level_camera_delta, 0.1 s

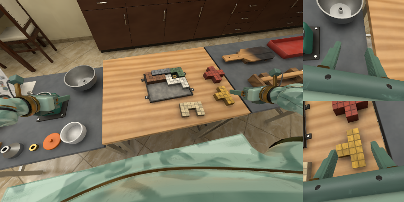R 450 466 338, -12 73 67, 98 0 19, 69. L -404 419 268, 3 71 70, 100 1 -5, 50. Base. Camera 575, 0 86 51, 100 0 0

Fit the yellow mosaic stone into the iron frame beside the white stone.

R500528497500500500495 L500500500
